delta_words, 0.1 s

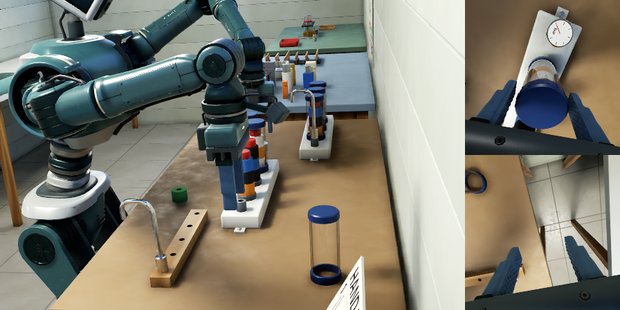R -24 352 911, 2 100 0, -18 0 -98, 58. L 27 433 1587, 0 100 0, 100 0 -6, 68. Base. Camera 588, -2 30 95, 100 8 0

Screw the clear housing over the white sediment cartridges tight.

R right 0 L right 0 tipaway 0 close 18
